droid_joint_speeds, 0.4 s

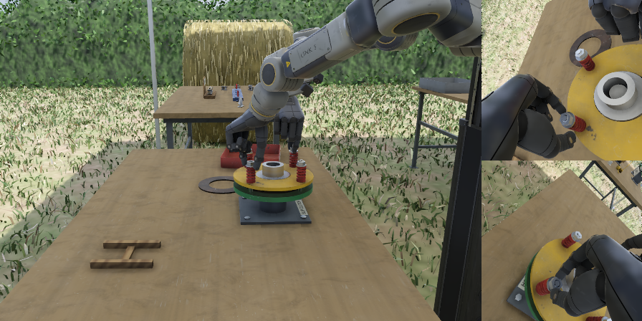R joints 45 83 -102 104 106 -51 -46, 384 -55 155, 0 0 -100, -9 100 0, 4, tips 13 32 124, 16 58 125, 7 44 65, -10 41 58, -22 41 52. L joints 37 96 -114 95 90 -29 6, 502 67 151, 0 0 -100, -60 80 0, 15, tips 14 -26 125, 15 -69 126, 7 -43 74, -10 -41 65, -22 -40 59. Torso joints 643. Base. Camera 552 992 424, -3 -96 -28, -100 3 -1

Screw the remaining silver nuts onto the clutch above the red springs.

[0.04, 0.39, -0.33, 0.40, -0.72, 0.71, 1.55, 1.00, 0.000, 0.000, 0.000, 0.000, -0.003, 0.000, 0.000, 0.000, 0.000, -0.002, 0.004, -0.004, -0.001, 0.001, -0.003, -0.10, 0.02, 0.03, 0.27, -1.28, -0.45, 2.05, 0.85, 0.000, 0.000, 0.000, -0.002, 0.003, 0.001, 0.000, 0.000, 0.000, 0.000, 0.000, 0.000, 0.001, 0.003, 0.001, -0.009, 0.000, 0.000, 0.000]
